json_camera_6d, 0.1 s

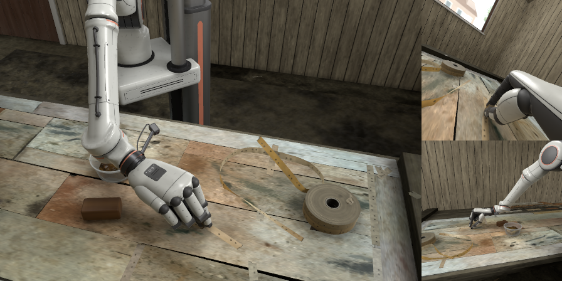R -17 184 864, 50 78 39, 63 -2 -78, 0, tips 21 53 178, 24 73 178, 9 62 95, -14 59 85, -31 57 76. Camera 733, 1 -76 -64
{"arm": {"position": [-0.017, 0.184, 0.864], "rotation": [0.595, -0.631, 0.498, 0.631, -0.017, -0.775], "gripper": 0.000, "thumb": [0.021, 0.053, 0.178], "index": [0.024, 0.073, 0.178], "middle": [0.009, 0.062, 0.095], "ring": [-0.014, 0.059, 0.085], "little": [-0.031, 0.057, 0.076]}}

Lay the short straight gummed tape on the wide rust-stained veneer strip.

{"arm": {"position": [-0.017, 0.182, 0.863], "rotation": [0.595, -0.631, 0.498, 0.631, -0.017, -0.775], "gripper": 0.000, "thumb": [0.022, 0.053, 0.176], "index": [0.023, 0.077, 0.178], "middle": [0.009, 0.062, 0.100], "ring": [-0.014, 0.057, 0.088], "little": [-0.029, 0.056, 0.079]}}
